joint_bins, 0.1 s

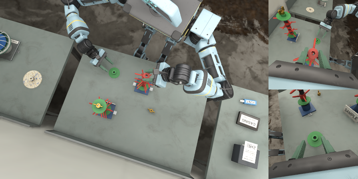R joints 103 61 -85 116 111 -51 -49, 448 -145 873, -1 71 -70, 100 2 0, 53. L joints 111 51 -47 122 105 -79 1, 441 124 1118, 21 -67 -71, -95 -30 0, 35. Torso joints 371. Camera 686 201 1960, -18 -11 -98, -53 85 0

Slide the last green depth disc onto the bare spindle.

127 127 127 128 126 130 130 124 128 128 128 130 128 129 129 0 128
